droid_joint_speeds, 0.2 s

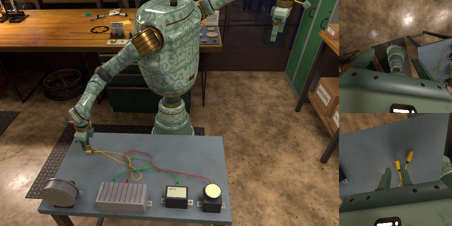R joints -49 11 72 102 79 -106 120, -93 -611 59, -9 -9 -99, -54 84 -3, 25. L joints 126 20 -106 70 161 -120 88, 511 133 477, 0 0 -100, 0 -100 0, 110. Torso joints 436. Base. Camera 723 -1021 937, -45 61 -65, 83 56 -4

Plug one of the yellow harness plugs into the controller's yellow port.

[0.04, -0.02, -0.03, -0.04, -0.08, 0.06, -0.06, 0.77, 0.00, 0.00, 0.00, 0.00, 0.00, 0.00, 0.00, 0.00, 0.000, 0.000, 0.000, 0.00]
